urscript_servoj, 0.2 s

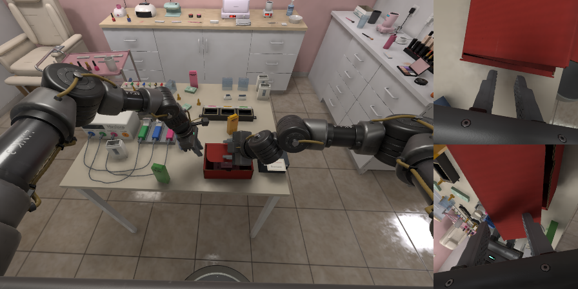R joints 72 28 -96 108 -34 -39 47, 557 -27 186, 50 49 -71, -82 1 -57, 45. L joints 88 11 -128 68 -34 21 -114, 608 83 106, -1 -36 -93, -100 2 0, 25. Torso joints 892. Base. Camera 126 1 742, 63 1 -78, 2 -100 0
servoj([1.2587, 0.4874, -1.6724, 1.8908, -0.6010, -0.6726, 0.8218]) # right
rq_move(150) # right
servoj([1.5298, 0.1932, -2.2314, 1.1833, -0.5866, 0.3662, -1.9921]) # left
rq_move(197) # left
set_torso([0.892])
set_base([0.000, 0.000, 0.0000])

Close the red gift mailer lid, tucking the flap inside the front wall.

servoj([1.2576, 0.4868, -1.6732, 1.8878, -0.5982, -0.6732, 0.8172]) # right
servoj([1.5293, 0.1908, -2.2327, 1.1790, -0.5871, 0.3686, -1.9933]) # left
